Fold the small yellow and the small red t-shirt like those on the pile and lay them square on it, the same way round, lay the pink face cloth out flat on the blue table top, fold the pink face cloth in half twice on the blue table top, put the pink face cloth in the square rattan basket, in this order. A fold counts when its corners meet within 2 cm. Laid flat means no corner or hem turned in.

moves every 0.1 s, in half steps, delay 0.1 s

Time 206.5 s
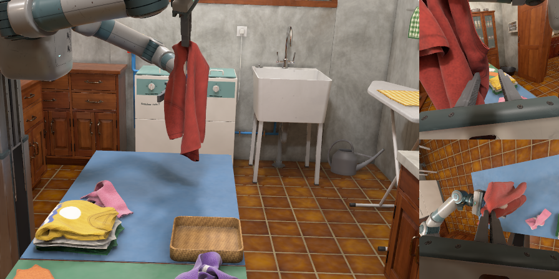C517 R483546653500591542474541412005e462504545 L467593653466508406406500534046e439567782

L502498502500524498500
L500498502500526500500
L500498502500526500500
L500498504500526500500
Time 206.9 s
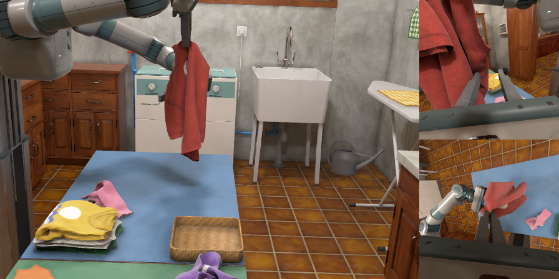C517 R483546653500591542474541412005e462504545 L468593653455508411411500545046e444566777

L502498504500526500500
L500498504500526500500
L502498504502526498500
L500498504502524498500
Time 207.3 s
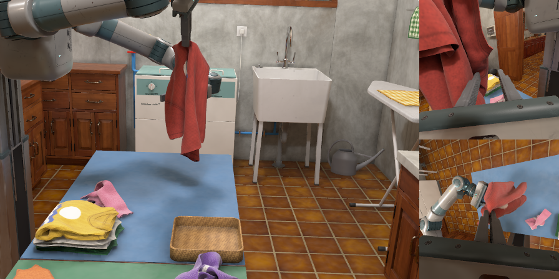C517 R483546653500591542474541412005e462504545 L468593654443508418418500557046e449566770

L500498502500520498500
L500498502500514500500
L498498502500510500500
hold
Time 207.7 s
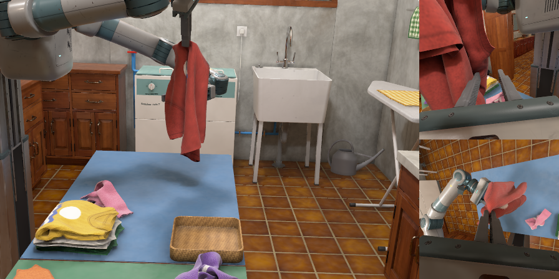C517 R483546653500591542474541412005e462504545 L469593654435509424424500565046e454565763

hold
hold
L498498498
hold
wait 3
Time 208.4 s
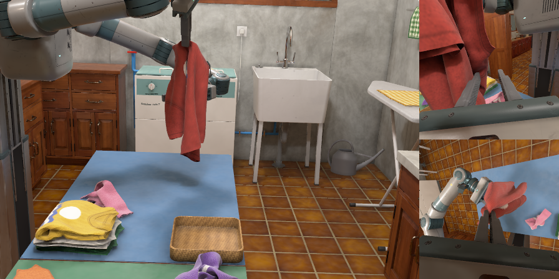C517 R483546653500591542474541412005e462504545 L469593654434509426425500567046e454565762

hold
L499498494
L503498490500500500488
L507498487
L511498487500500500489
L511498487
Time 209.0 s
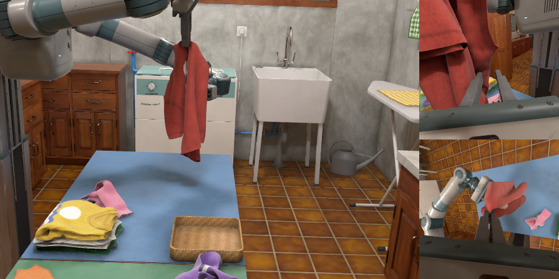C517 R483546653500591542474541412005e462504545 L470593653434509426425500567023e455565761

L509498487500500500490
L509498489e514492480
L507498489e514494480
Le511496485
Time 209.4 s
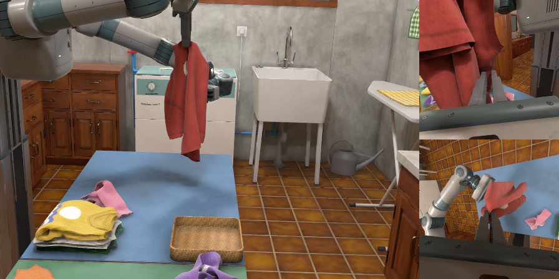C517 R483546653500591542474541412005e462504545 L472593651433508426426500567013e456565758

hold
hold
L498498500500500500487
hold
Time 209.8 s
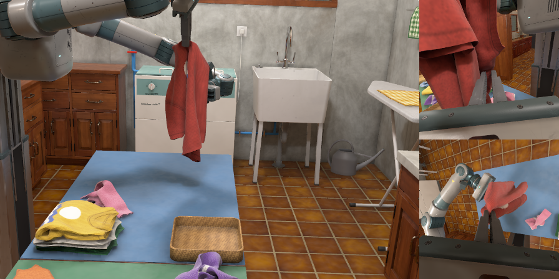C517 R483546653500591542474541412005e462504545 L473593650434508426426500567013e457564757

hold
L498498498
hold
hold
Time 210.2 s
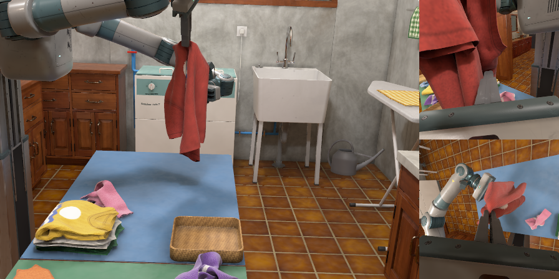C517 R483546653500591542474541412005e462504545 L473593650433508426426500567000e457564757

hold
hold
hold
hold
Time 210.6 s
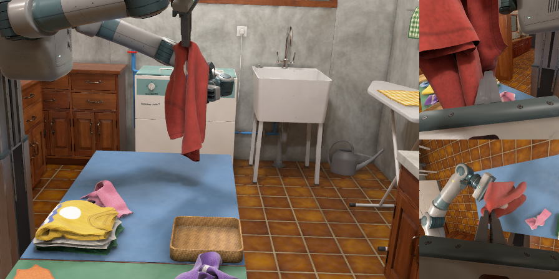C517 R483546653500591542474541412005e462504545 L473593650433508426426500567000e457564757

hold
hold
hold
L498498500
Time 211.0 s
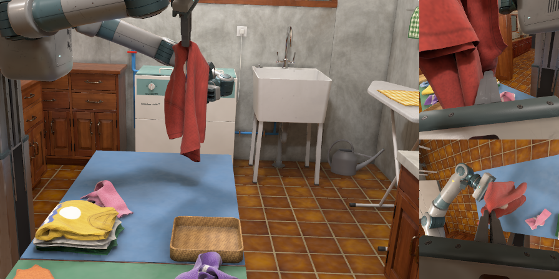C517 R483546653500591542474541412005e462504545 L473593650433508426426500567000e457564757

hold
hold
hold
hold
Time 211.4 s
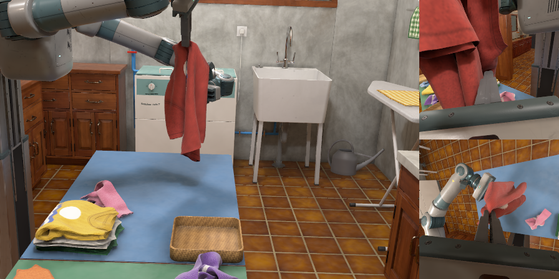C517 R483546653500591542474541412005e462504545 L473593650433508426426500567000e458564757

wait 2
L498498504500498500510
L501498512500494500514
L509496525500488500500
L514496541500482500515
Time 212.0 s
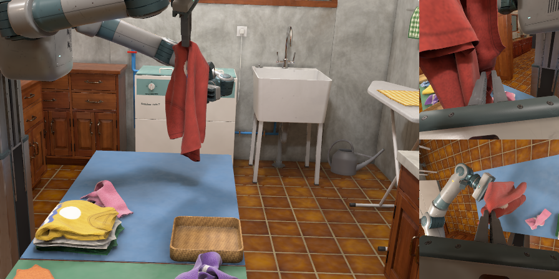C517 R483546653500591542474541412005e462504545 L473593651434508425425500566014e457564758

L520494554500476500500
L522494562500474500508
L522492560500474500500
L519494550500478498503
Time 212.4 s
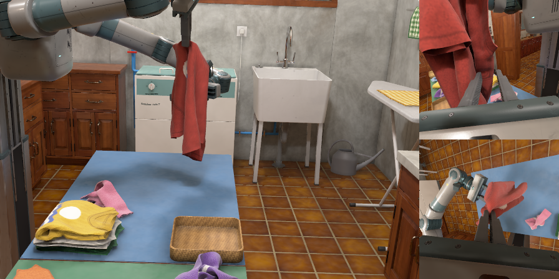C517 R483546653500591542474541412005e462504545 L476592658443508418418500557037e452564767

L514494537500482500500
L508496523500488500500
L503498514
L501498506
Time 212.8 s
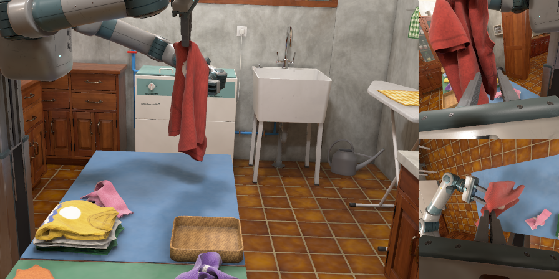C517 R483546653500591542474541412005e462505545 L479592665452509413412500548040e446563775

L498498502
hold
hold
hold
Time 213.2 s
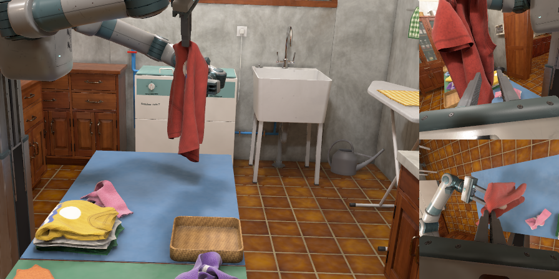C517 R483546653500591542474541412005e462505545 L479592666453508412412500547040e446563776

hold
hold
hold
hold
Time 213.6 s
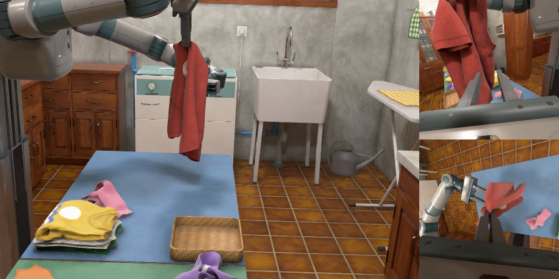C517 R483546653500591542474541412005e462504545 L479592666453508412412500547040e446563776

hold
hold
hold
hold
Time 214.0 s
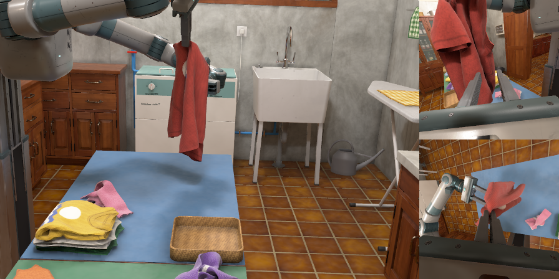C517 R483546653500591542474541412005e462504545 L479592666453508412412500547040e446563776

hold
hold
hold
hold
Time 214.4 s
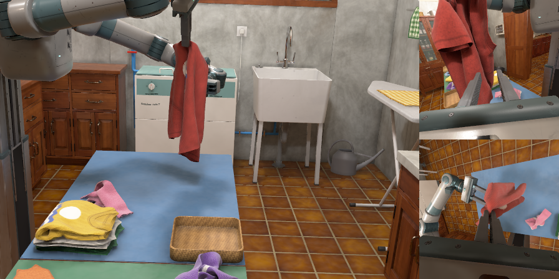C517 R483546653500591542474541412005e462504545 L479592666453508412412500547040e446563776

hold
hold
hold
hold
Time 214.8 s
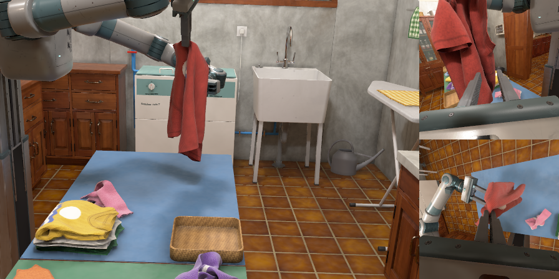C517 R483546653500591542474541412005e462504545 L479592666453508412412500547040e446563776

hold
hold
L496498498500496500500
L494498499500492500500
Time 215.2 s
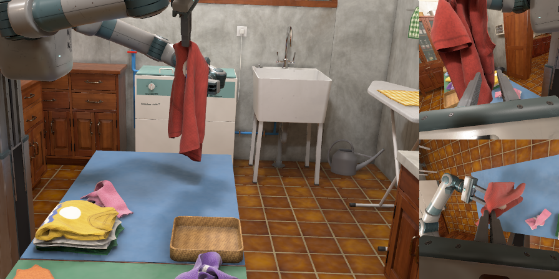C517 R483546653500591542474541412005e462504545 L479592666453508412412500547040e446563776

L490498499500486500500
L486498499500480500500
L482498500500472500500e457496549
L480498500500468500500
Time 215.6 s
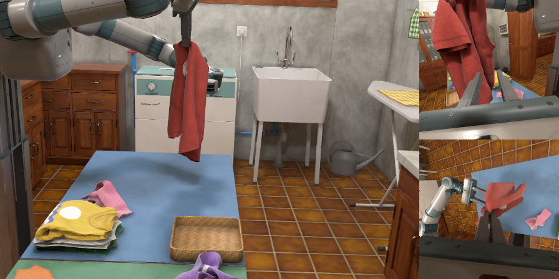C517 R483546653499591542474541412005e462504545 L478592666459508409409500542040e443563780

L478498500500464500500
L478498500500462500500
L478498500500462500500
L478498500500462500500
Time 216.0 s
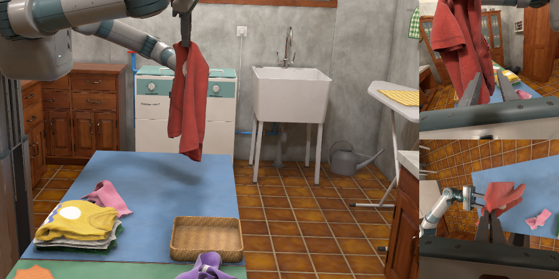C517 R483546653500591542474541412005e462505545 L475592666476509403403500524040e433563789

L478498502500462500500
L478498502500462500500
L478498502500462500500
L478498502500462500500
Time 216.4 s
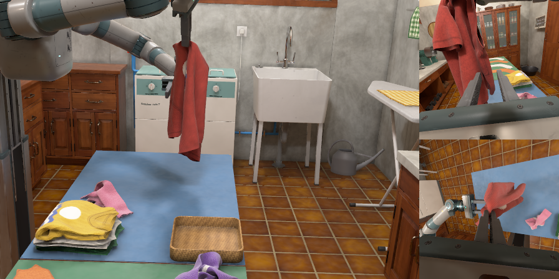C517 R483546653500591542474541412005e462505545 L472592666496509400400500504040e422563797

L478498504500464500500
L478498504500464500500
L480498502500468498500
L482498502500472498500
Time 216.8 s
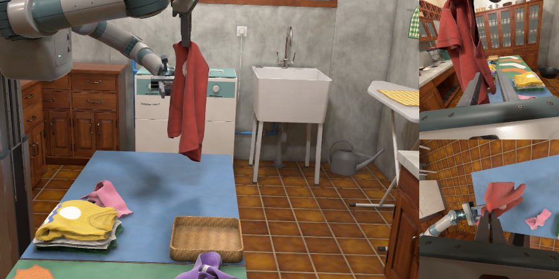C517 R483546653500591542474541412005e462505545 L469592667517509402401500483040e412565802

L486498501500480500500
L490498501500486500500
hold
hold
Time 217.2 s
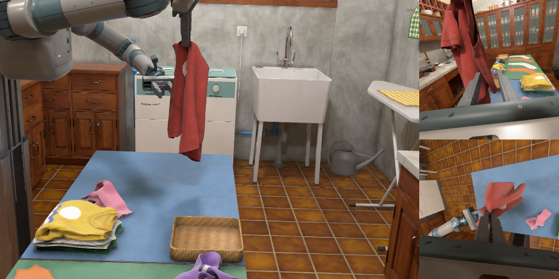C517 R483546653500591542474541412005e462505545 L467592667529509405404500471040e405568803

hold
hold
L499500494
L503500490
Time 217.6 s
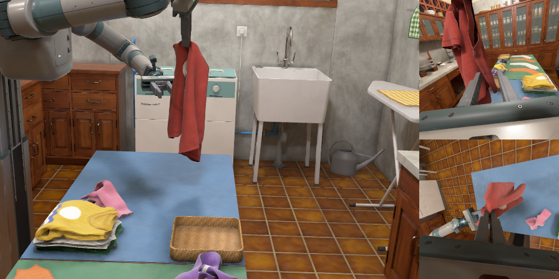C517 R483546653500591542474541412005e462505545 L467592668531509405405500469040e404569803

L508500481
L516500474
L518500464
L522502458
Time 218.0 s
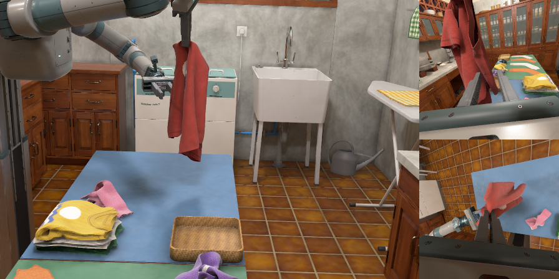C517 R483546653500591542474541412005e462505545 L469592665531509405405500469040e407570802

L519504452
L517502450
L513502452
L510502459
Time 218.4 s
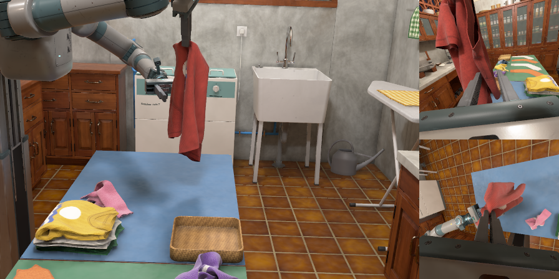C517 R483546653500591542474541412005e462505545 L472593659530509405405500470040e414572797

L507502469
L504500479500498500500
hold
hold
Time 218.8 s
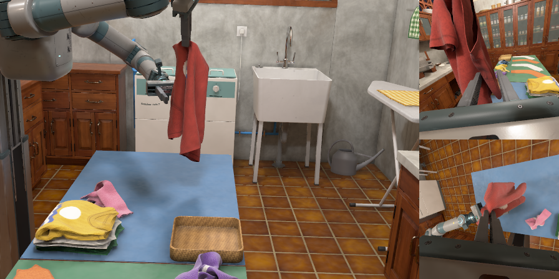C517 R483546653500591542474541412005e462505545 L474593653531509405405500469040e418574794

hold
hold
hold
hold
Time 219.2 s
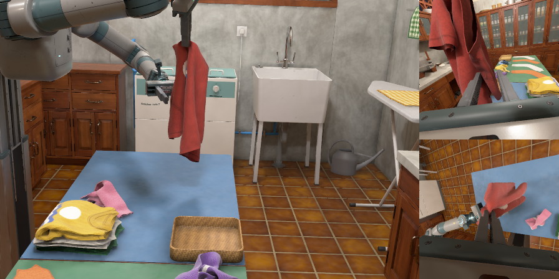C517 R483546653500591542474541412005e462505545 L474593653531508405405500469040e418574793

hold
hold
hold
hold
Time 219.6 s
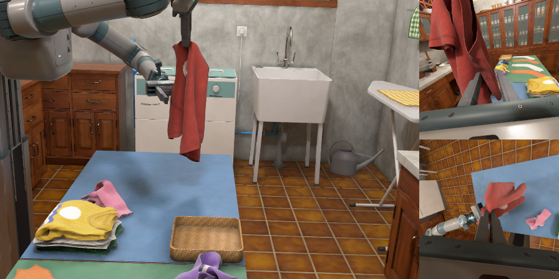C517 R483546653500591542474541412005e462505545 L474593653531508405405500469040e418574793

hold
hold
L498498498500500500487
hold
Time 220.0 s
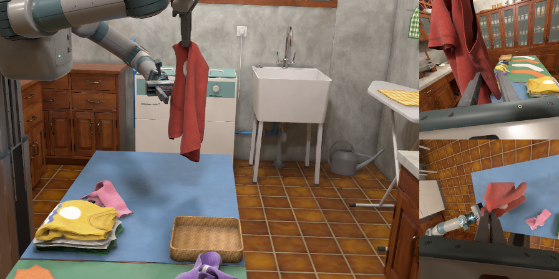C517 R483546653500591542474541412005e462505545 L474593653531508405405500469040e418574793

hold
hold
L498498498500500500490
L498498498500500500490
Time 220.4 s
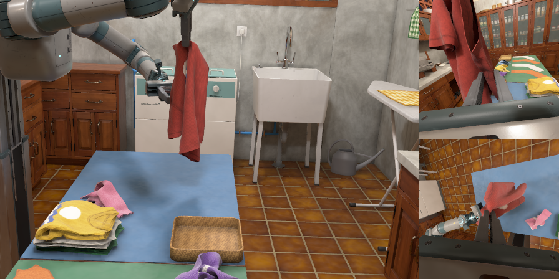C517 R483546653500591542474541412005e462505545 L474593653531508405405500469027e419574793

L498498498500500500497
hold
hold
hold
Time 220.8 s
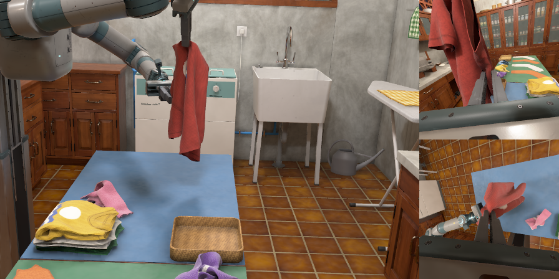C517 R483546653500591542474541412005e462505545 L474593653531508405405500469014e419574793

L498498500500500500493
L498498500500500500493
L498500500500500500495
hold
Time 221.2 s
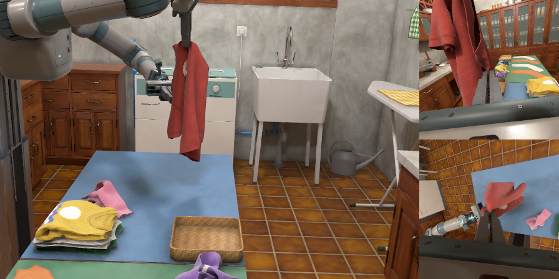C517 R483546653500591542474541412005e462505545 L474593653531508405405500469004e419574793

hold
L498498498
hold
hold
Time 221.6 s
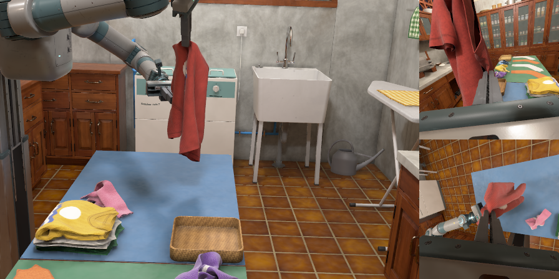C517 R483546653500591542474541412005e462505545 L474593653531508405405500469003e418575793

hold
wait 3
R495498494500504500500 L498494502504502500500
R495498492498508502500 L499490508508504501500
R494498484498516504500 L500484518514506503500
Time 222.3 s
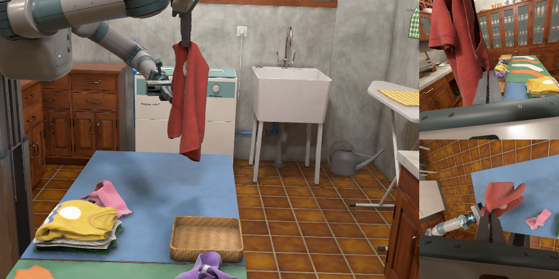C517 R483546653500591542473541413005e462505545 L474593653531509405405500469003e419574793

R494500481499520508500 L501480528521506504500
R496500476499524510500 L501476534523508506500
R493500475497526510500 L500474536525508506500
R493500475497528510500 L500474536525508506500
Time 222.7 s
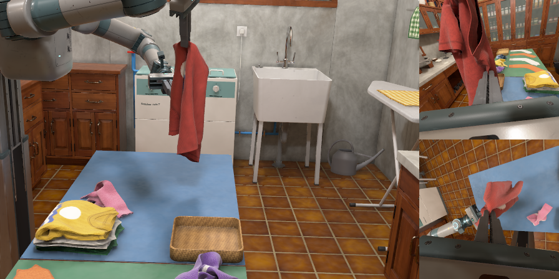C517 R483546650500591541462539416005e461504543 L474590657527519406404501472003e425560797

R493500475497528510500 L502474538527508507500
R493502475497526510500 L502472538527510507500
R493502475497526510500 L502472540527510507500
R493502473497528510500e488492483 L502472540527510505500
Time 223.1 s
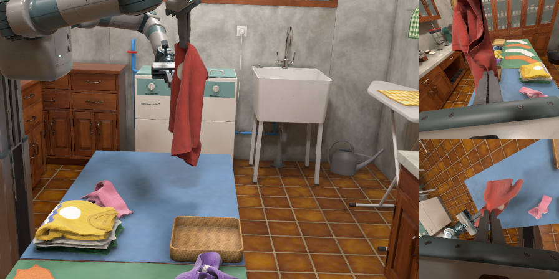C517 R482546647501592540448535422005e459503540 L475586663522532408403501477003e430537799

R493502473499530512500e486490481 L502470540529510505500
R493500471497532512500 L502466540531510507500
R493500469497534514500 L502462540535510507500
R492502463497538514500 L502454538539510506500e510316439
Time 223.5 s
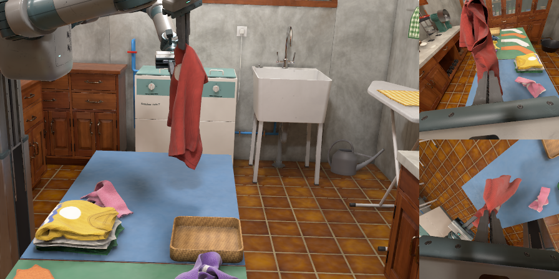C517 R482547642502592538434530431005e457501537 L475582670516546413402501482003e433513797

R490502461498542516500 L504448536543510506500e503316427
R490504459496544517500 L503440530545510506500e496332424
R490502459496546517500 L504436522547510505500e492350422
R490502459496546517500 L504434516547510503500e490364419
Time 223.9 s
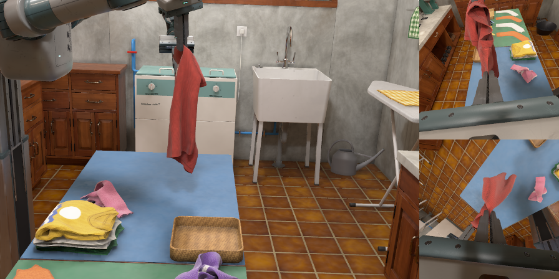C517 R481548637502593536418522447005e454500533 L476574675510564424401501488003e433486788

R492502459496546519500 L503434512549510503500e491376412
R492504459496544519500 L503432510547510503500e489388413
R490504461496544519500 L503430510547510503500e487402415
R490502461496544517500 L503430510546510501500e490418421
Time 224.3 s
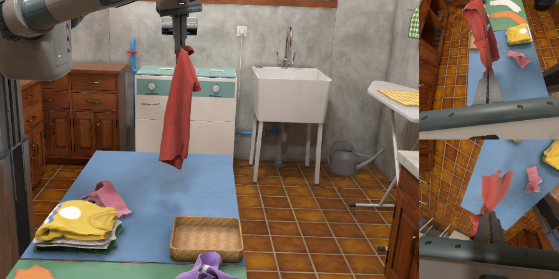C517 R480548630501594534406512469005e450498529 L477563677505581441400501493003e431465776

R490502461496544517500 L503432510542508502500e493436430
R491502467495538515500 L501438510538508502500e498456444
R491502473497532512500 L501450508530506503500e506476459
R494500481497522508500 L501464506522504502500e510490475
